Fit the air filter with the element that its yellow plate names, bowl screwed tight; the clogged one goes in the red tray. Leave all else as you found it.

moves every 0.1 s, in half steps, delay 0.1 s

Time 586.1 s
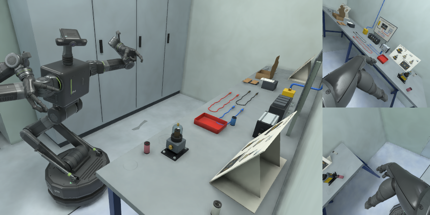C527 R379606457578559519491541409096t515488623i523605624m505606625r488565615l474579609e280611462 L458587586524545414404496471096t515512623i524395624m506394625r490460566l479461560e435616678

Ri501500500r502476454l504461454
Rr501496475l502487462
Rr500500493l500501484
Rl501500495
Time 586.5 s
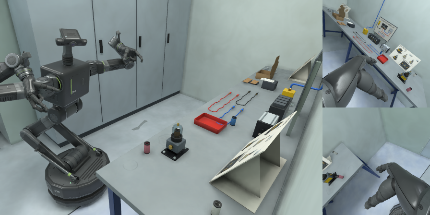C527 R379606457578559519491541409096t515488623i524605624m506606625r490540568l478539562e280611462 L458587586524545414404496471096t515512623i524395624m506394625r490460566l479461560e435616678

R500496500r500500498 L500494500
R499486501l501500498e490480507 L499484501e501492493
R499472501e484460512 L497472503e498484493
R497460503499500499500l500500499e483446509 L497460503499500499500e495474493
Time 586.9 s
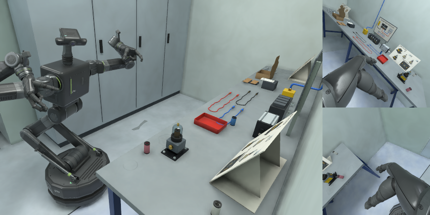C527 R379603457578559519491541409096t515488623i524605624m506606625r490540566l479539560e278607463 L457583586524544414404496471096t515512623i524395624m506394625r490460566l479461560e435614677

R497452503e489442503 L499452501e494466492
R500442503e492436500 L500442500e495456487
R503448500e494440497 L500450500e494458492
R503456500e493446499 L503458500e493462496
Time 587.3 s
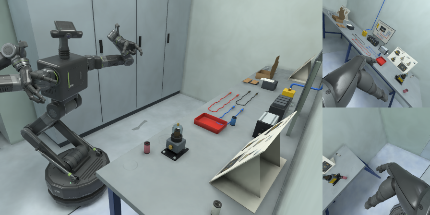C527 R378592458579559518491540409096t515488623i524605624m506606625r490540566l479539560e277595463 L456573586524544413404496471096t515512623i524395624m506394625r490460566l479461560e434606675

R503458500e493450499 L504458501e491464498
R503456500e496448499 L504456501e493462496
R503458500e496450499 L501460501e493464496
R503460500e496452499 L503462500e493466496
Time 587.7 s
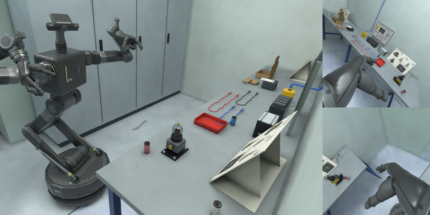C527 R378584457579559518491540409096t515488623i524605624m506606625r490540566l479539560e275584463 L457564586524544413404496471096t515512623i524395624m506394625r490460566l479461560e433598674

R503458500e496450499 L503460500e493464496
R504456501e496448499 L503458500e494460497
R504458501e497452500 L504460501e496464496
R503462500e499458499 L504462501e497468494
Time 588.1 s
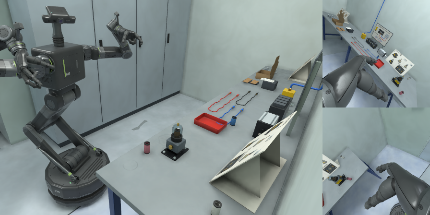C527 R379575457579559518491540409096t515488623i524605624m506606625r490540566l479539560e275574462 L457556586524544414404496471096t515512623i524395624m506394625r490460566l479461560e432591674

R503462500e496456499 L506462500e497466494
R503458500e496448502 L504460498e497462494
R504460501e496448502 L503462500e496464496
R504456501e496446502 L504460501501500501500e498464493
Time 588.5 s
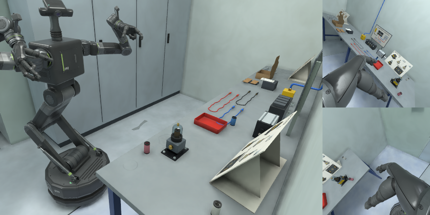C527 R379567457579559518491540409096t515488623i524605624m506606625r490540566l479539560e274564462 L457548586524544414404496471096t515512623i524395624m506394625r490460566l479461560e431584673

R504456501501500501500e496444502 L504456501e500462492
R503458500e492442506 L504460501e498464493
R503468500e489448509 L504472501e497474497
R503480500e492464509 L504482501e501488493
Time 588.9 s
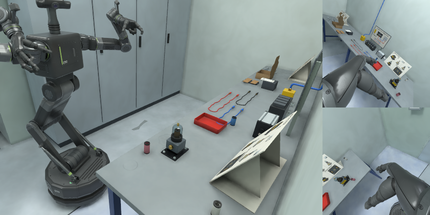C527 R379559457578559519491541409096t515488623i524605624m506606625r490540566l479539560e273553463 L457540586524545414404496471096t515512623i524395624m506394625r490460566l479461560e431577671

Re496484504 Le504498493
hold
hold
R501498501 B501500500
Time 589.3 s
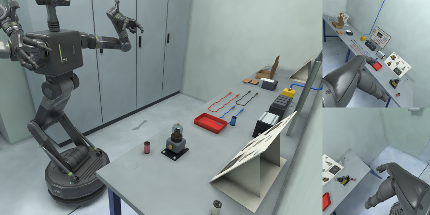C527 R379558457578559519491541409096t515488623i524605624m506606625r490540566l479539560e272551464 L458539586524545414404496471096t515512623i524395624m506394625r490460566l479461560e431577670

B505500498
B512501495
B520502491
B528503488
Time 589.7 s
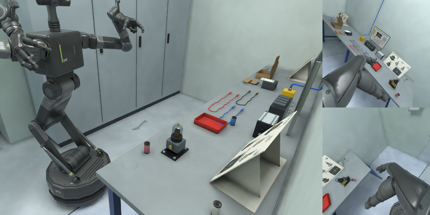C527 R381558456579559518490541409096t515488623i524605624m506606625r490540566l479539560e276551464 L461539583523544413404496473096t515512623i524395624m506394625r490460566l479461560e437577668

B535503485
B541503483
B547504480
L500498500 B553504478
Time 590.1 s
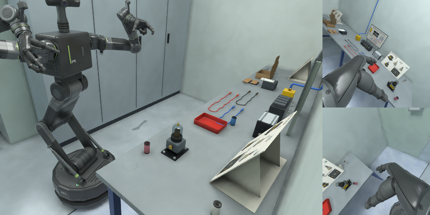C527 R393558449579559513485541410096t515488623i524605624m506606625r490540566l479539560e287551463 L480539572518545412403496478096t515512623i524395624m506394625r490460566l479461560e459577658

B557504476
B561504474
B563505473
B566505472
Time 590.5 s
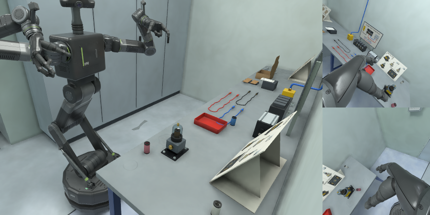C527 R408558439580559507478541412096t515488623i524605624m506606625r490540566l479539560e304551461 L505539554511545411401496485096t515512623i524395624m506394625r490460566l479461560e490577642

B568505471
B568504471
B566504472
B565505472
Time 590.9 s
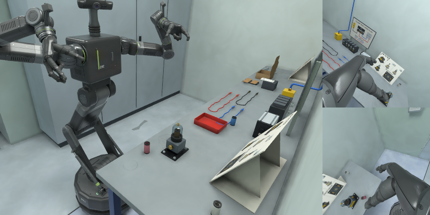C527 R425558425580559500470541414096t515488623i524605624m506606625r490540566l479539560e322551457 L531539532503545411400496494096t515512623i524395624m506394625r490460566l479461560e524577621

B563505473
B559504475
B556504477
B551504478
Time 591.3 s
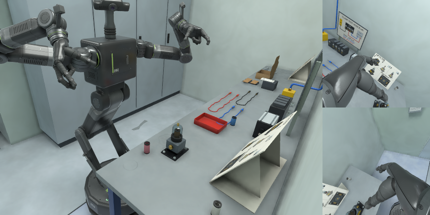C527 R438558412580559494463541417096t515488623i524605624m506606625r490540566l479539560e338551452 L553539510496545411400496502096t515512623i524395624m506394625r490460566l479461560e553577599

B545504481
B539503484
B532502486
B525502489
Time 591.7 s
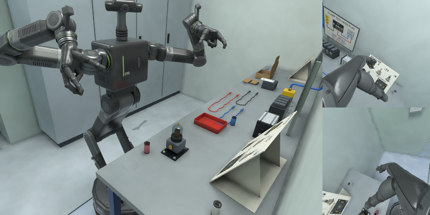C527 R447558403580560490459541419096t515488623i524605624m506606625r490540566l479539560e349551448 L566539495491545411400496507096t515512623i524395624m506394625r490460566l479461560e571577584

B518502492
B510501496
hold
hold
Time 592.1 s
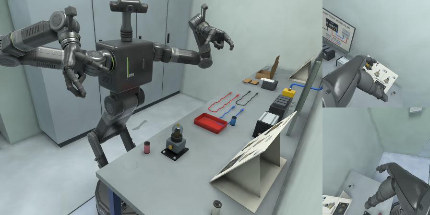C527 R449558400580559489458541419096t515488623i524605624m506606625r490540566l479539560e352551447 L570539490490545411400496509096t515512623i524395624m506394625r490460566l479461560e576577579

hold
hold
hold
hold
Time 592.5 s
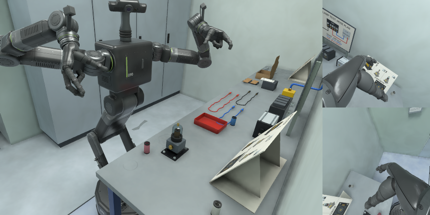C527 R448558400580559488458541419096t515488623i524605624m506606625r490540566l479539560e352551446 L569539491490545411400496509096t515512623i524395624m506394625r490460566l479461560e576577579

hold
hold
hold
E505502
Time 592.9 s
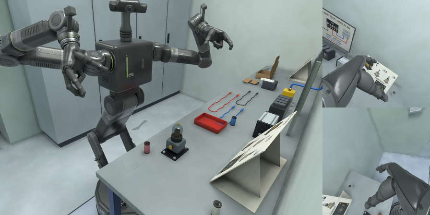C527 R449558400580559488458541419096t515488623i524605624m506606625r490540566l479539560e352551446 L569539491490545411400496509096t515512623i524395624m506394625r490460566l479461560e576577579

E526511
E558524
E589536
E606543
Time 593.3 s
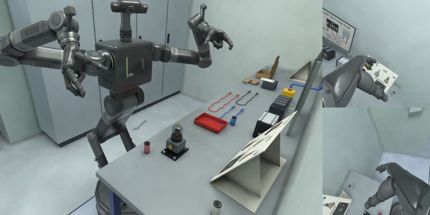C527 R449558400580559488458541419096t515488623i524605624m506606625r490540566l479539560e352551446 L569539491490545411400496509096t515512623i524395624m506394625r490460566l479461560e576577579

E603542
E582533
E549520
hold
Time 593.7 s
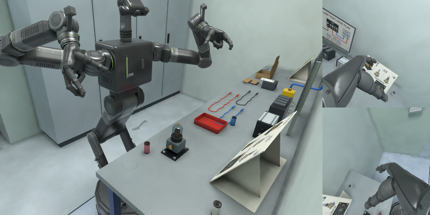C527 R449558400580559488458541419096t515488623i524605624m506606625r490540566l479539560e352551446 L569539491490545411400496509096t515512623i524395624m506394625r490460566l479461560e576577579

hold
hold
hold
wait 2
R511508498498496501500t500504501i500493501m500496500 L498508494510514493500t500496501i500507501m500504500
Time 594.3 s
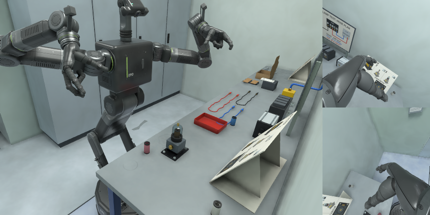C527 R449558400580559488458541419096t515488623i524605624m506606625r490540566l479539560e352551446 L569539491490545411400496509096t515512623i524395624m506394625r490460566l479461560e576577579

R521516495496494501500t500509501i500488501m500491500 L494516485519530489500t500491501i500512501m500509500
R529524493496492501500t500511501i500486501m500488500 L490524478529542485500t500489501i500514501m500512500
R532528490494490502500t500513500i500488500m500488500 L488526475531548482500t500487500i500512500m500512500
R535530488494488502500t500512500i500489500m500488500 L487526473533550480500t500489500i500504500m500512500
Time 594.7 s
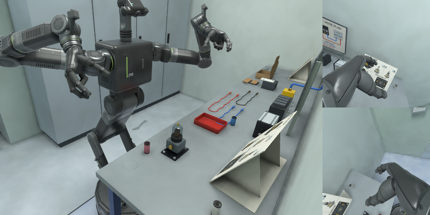C527 R453562399580559490461539416081t515498624i524592626m506596625r490540566l479539560e353551444 L567543488476559422405501530081t515502624i524408626m506404625r490460566l479461560e576577578

R538532489494488502500t500513500i500489500m500488500 L487526473533550480500t500494500i500504500m500505500
R538534489492488503500t500507500i500496500m500488500 L484526472533550480500i500499500m501500500
R537534490492488503500t500506500i500495500m500495500 L482528473533548480500t500492500i500504500m500502500r500499499l500500499
R539534490493488500500t500504500m500495500 L482528473533550480500t500498500i500501500r500499500
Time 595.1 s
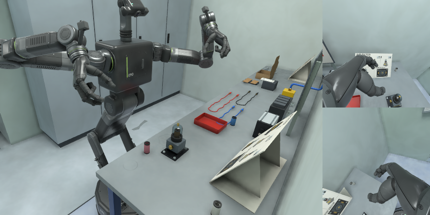C527 R460569397579560495468534411056t515510624i524581626m506582625r490540566l479539560e356552438 L563550483463578450422503562068t515494624i524412626m506411625r490460566l479461560e577574570

R539532490493488500500t500504500 L481528472533550480500t500494500i500502500
R539532490492488503500t500503500 L481528472533550480500t500502500m500501500
R537532490492488503500t500512499i500493499m500493499r500501498l500501498 L479528473533550480500t500502500e496464447
R537534490493488500500t500502500i500498500m500499500r500501500l501500500 L479530473531550482500e495462457
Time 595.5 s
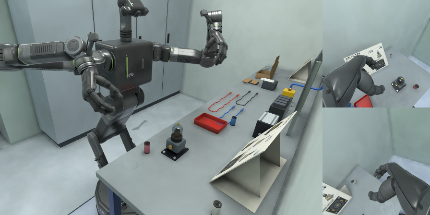C527 R468576395579561499476529407049t515515624i524579626m506578625r490540566l479539560e360554432 L558556479463591484449494586061t515490624i524414626m506414625r490459566l479461559e576568558

R537534490493488500500t500499500i500501500m500501500 L478530474525552483500l500500501e494462463
R538534491492488503500r500500501l500500501 L476532475518556488500e491476462
R538530491492488503500 L476530475512560492500e491490458
R539534493492488503500 L479534476508562494500
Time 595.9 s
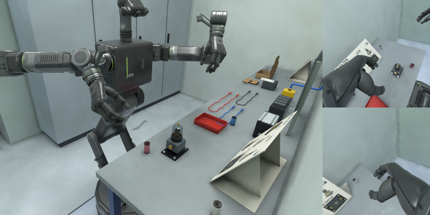C527 R475583392578562503484524404047t515516624i524578625m506578625r490540566l479539560e365558426 L554563474472595512484483597063t515492624i524414626m506414625r490459566l479461560e575563549

R539532493493488500500 L477534477505562497500e489502459
R538532491493488500500 L475534478506562498500e486494458
R536532493491488501500 L475534478506562498500e483500454
R536532493492488503500 L474534479505562497500e481492450
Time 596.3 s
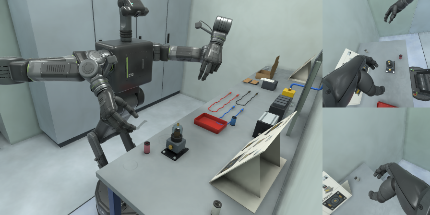C527 R483591390577563507493519402048t515515624i524578625m506578625r490540566l478539560e370563421 L549570469483595528526477594063t515492624i524414626m506414625r490459566l479461560e572563540

R538532491492488503500 L474534479505562497500e480486453
R538532491493488500500 L474532479505562497500e478478452
R536532493493488500500 L474534479506562498500e474484450
R536532493491488501500 L474532479504562499500e473478456
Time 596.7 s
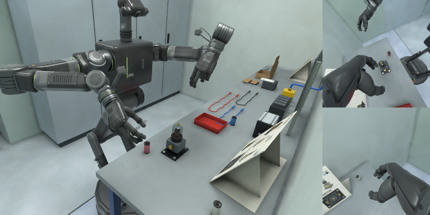C527 R491598388576564510501514401048t515515624i524578625m506578625r490540566l478539560e376569416 L544578464500593536564473572063t515492624i524414626m506414625r490459566l479461560e567560530

R536532493491488501500 L472534480501562502500e473472460
R536532493492488503500 L472536480494562506500e476476468
R534532494494490502500 L474540479488560511500e479496469
R533526495493490500500 L475536481486560515500e479506469
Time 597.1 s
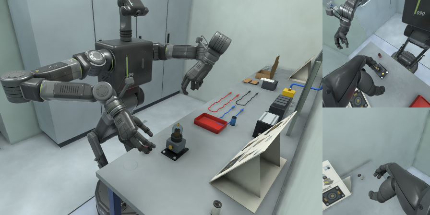C527 R498606386574566513510509401048t515515624i524578625m506578625r490540566l478539560e382575412 L539585459513594532589475538063t515492624i524414626m506414625r490459566l479461560e562556523

R531524496493490500500 L473538482485558517500e478516464
R528524495494490502500 L472538480485558517500
R525522495494492502500 L474540479485558517500
R524520496496492501500 L474540479483560518500e470518462
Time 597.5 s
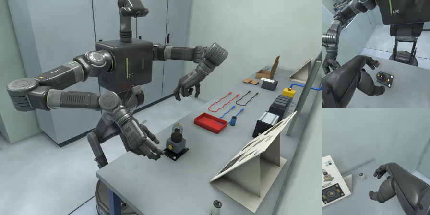C527 R504611384572567516517505402048t515515624i524578625m506578625r490540566l478539560e387580410 L534594454511598517599488500063t515492624i524414626m506414625r490459566l479461560e557561515

R522518497496494501500 L474540479485558517500e467506465
R519516499496494501500 L478544481486558515500e464500464
R516514499496494501500 L480552485487560513500e459502460
R513510498 L486564490491562511500e456514460
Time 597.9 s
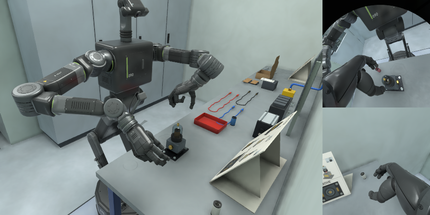C527 R509616383571568517522502402048t515515624i524578625m506578625r490540566l478539560e391582409 L529603449504600504592498460063t515492624i524414626m506414625r490459566l479461560e551561508

R513510498498496501500 L489578495494562506500e454534461
R510506500498496501500 L494582499497558502500e455538463
R507504500 L497578502498554501500e457534469
L501568504500546500500
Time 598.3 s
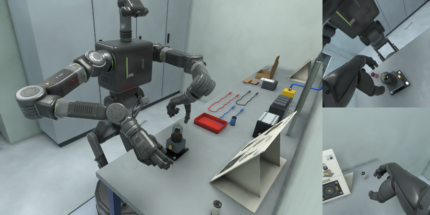C527 R511618382570569518525501403048t515515624i524578625m506578625r490540566l478539560e393584408 L527619447500600500567500426063t515492624i524414626m506414625r490459566l479461560e542568501

L499558506500538500500
R501498504 L499544506499528498500
L499528503499520498500
L499516503500512500500
